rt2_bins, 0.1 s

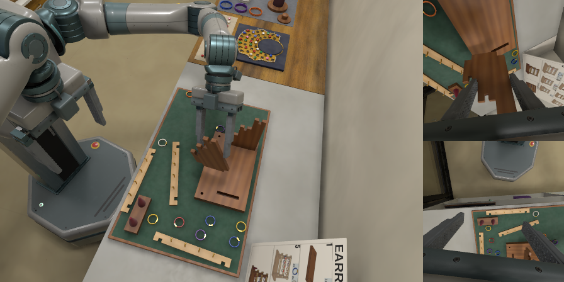R 432 -94 319, 0 0 -100, 0 100 0, 128. L 670 105 196, 26 -52 -81, 96 3 29, 71. Base. Camera 796 -251 828, -19 50 -84, 89 46 7

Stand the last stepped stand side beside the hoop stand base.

0 128 128 128 128 128 128 0 144 126 120 123 138 133 134 128 128 128
